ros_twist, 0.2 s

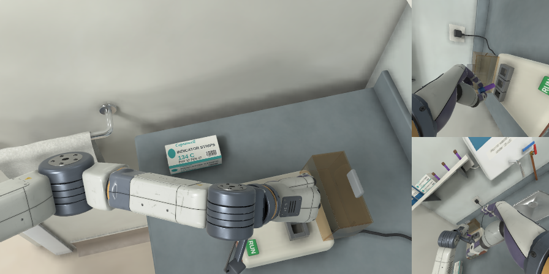R 503 28 354, 44 85 -30, 88 -47 -4, 96, tips 15 -12 123, 21 106 124, 4 106 125, -13 107 122, -28 104 102. L 712 281 144, 23 57 -79, -92 39 2, 5, tips 15 -33 124, 15 -63 126, 6 -44 66, -10 -42 59, -21 -41 53. Camera 520 29 914, 7 47 -88, 98 -22 -4

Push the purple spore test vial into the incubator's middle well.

right_twist: {linear: {x: 0.000, y: 0.000, z: 0.000}, angular: {x: 0.00, y: 0.00, z: 0.00}}
right_gripper: {position: 0.096}
right_thumb: {thumb_x: 0.000, thumb_y: 0.000, thumb_z: 0.000}
right_index: {index_x: 0.000, index_y: 0.000, index_z: 0.000}
right_middle: {middle_x: 0.000, middle_y: 0.000, middle_z: 0.000}
right_ring: {ring_x: 0.000, ring_y: 0.000, ring_z: 0.000}
right_little: {little_x: 0.000, little_y: 0.000, little_z: 0.000}
left_twist: {linear: {x: 0.012, y: -0.027, z: -0.023}, angular: {x: 0.44, y: 0.13, z: -0.39}}
left_gripper: {position: 0.000}
left_thumb: {thumb_x: 0.000, thumb_y: 0.000, thumb_z: 0.000}
left_index: {index_x: 0.000, index_y: 0.000, index_z: 0.000}
left_middle: {middle_x: 0.000, middle_y: 0.000, middle_z: 0.000}
left_ring: {ring_x: 0.000, ring_y: 0.000, ring_z: 0.000}
left_little: {little_x: 0.000, little_y: 0.000, little_z: 0.000}
